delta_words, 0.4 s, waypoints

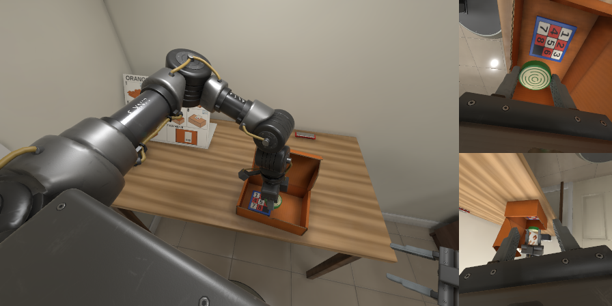R 395 512 97, -55 68 48, -43 27 -86, 60. L 144 581 298, 16 98 -6, 33 1 95, 54. Base. Head 27 49. Camera 688, 0 76 65, 100 0 0

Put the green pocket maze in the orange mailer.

R right 0 L right 50 down 21 tipaway 0 close 10
